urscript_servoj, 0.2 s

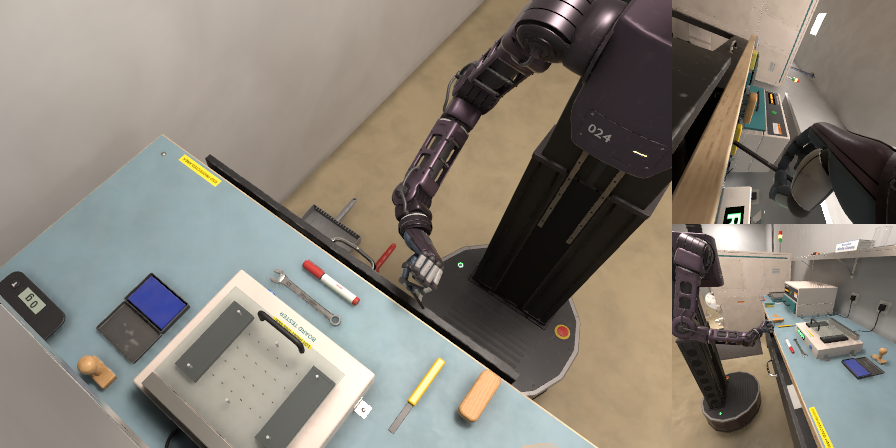R joints -23 22 -4 97 -37 41 -3, 391 -148 961, 96 14 -24, 0 87 50, 0, tips 15 29 90, 17 42 91, 5 37 56, -8 35 50, -18 34 46. Torso joints 837. Camera 752 -8 1867, -37 -33 -87, -63 78 -2
servoj([-0.3942, 0.3896, -0.0627, 1.6849, -0.6451, 0.7154, -0.0595])
rq_move(255)
set_thumb([0.015, 0.029, 0.090])
set_index([0.017, 0.042, 0.091])
set_middle([0.005, 0.037, 0.056])
set_ring([-0.008, 0.035, 0.050])
set_little([-0.018, 0.034, 0.046])
set_torso([0.837])

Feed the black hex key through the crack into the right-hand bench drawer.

servoj([-0.3480, 0.3431, -0.0638, 1.5285, -0.6367, 0.8127, -0.1327])
set_thumb([0.016, 0.032, 0.089])
set_index([0.017, 0.039, 0.089])
set_ring([-0.008, 0.036, 0.050])
